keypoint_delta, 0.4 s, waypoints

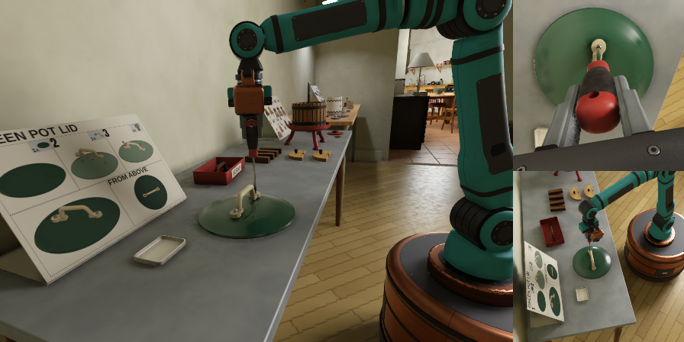R -17 113 736, 0 100 0, 100 0 -1, 31. Camera 319, -1 28 96, 100 5 0

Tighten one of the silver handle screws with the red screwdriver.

R500504501527500533473500466
